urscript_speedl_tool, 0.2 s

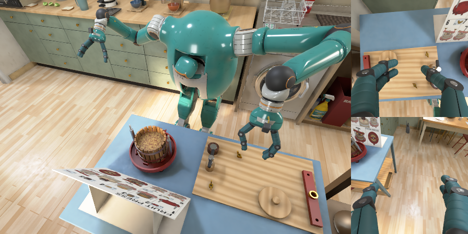R -480 517 948, -26 65 -72, -96 -16 21, 126, tips 0 -75 146, 12 74 147, -12 74 147. L 235 533 336, -14 92 -36, -89 4 45, 48, tips 0 33 145, 12 -32 146, -12 -32 147. Base. Camera 1581, -3 73 68, 100 5 0

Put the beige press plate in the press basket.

speedl(in_tool([0.000, 0.000, 0.000, 0.00, 0.00, 0.00]), a=5) # right
rq_move(0) # right
set_thumb([0.000, 0.000, 0.000]) # right
set_index([0.000, 0.000, 0.000]) # right
set_middle([0.000, 0.000, 0.000]) # right
speedl(in_tool([0.001, -0.229, 0.062, 0.15, -0.14, -0.58]), a=5) # left
rq_move(159) # left
set_thumb([0.000, 0.000, 0.000]) # left
set_index([0.000, 0.000, 0.000]) # left
set_middle([0.000, 0.000, 0.000]) # left
set_base([0.000, 0.000, 0.00])
